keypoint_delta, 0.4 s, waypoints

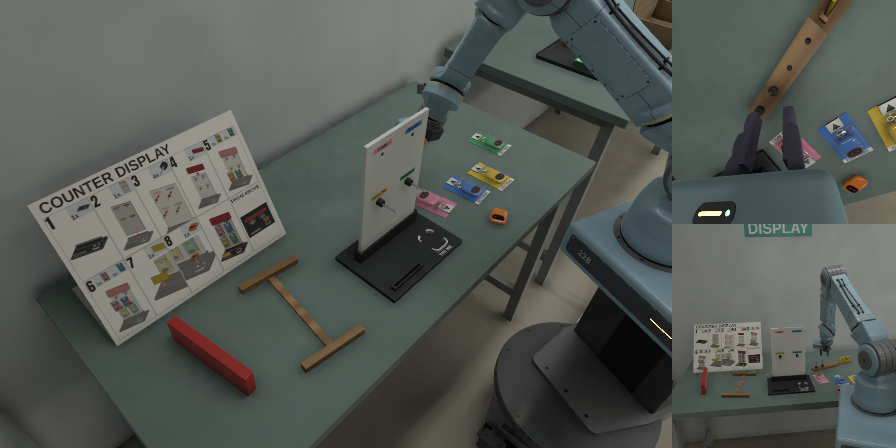R 206 745 1048, -16 93 34, 93 3 37, 26. Base. Camera 850, 0 70 71, 100 0 0

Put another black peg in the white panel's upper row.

R466502544531518438532517435 B500500500
